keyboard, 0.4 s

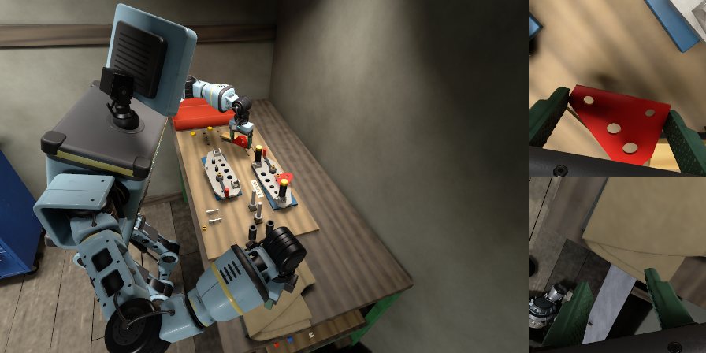R 83 699 325, 0 100 0, 45 0 89, 52. L -52 809 1144, 0 100 0, -85 0 53, 92. Base. Camera 903, 6 67 74, 100 -9 0

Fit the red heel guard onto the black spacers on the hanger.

L> a33 r15 s43 q40 x10
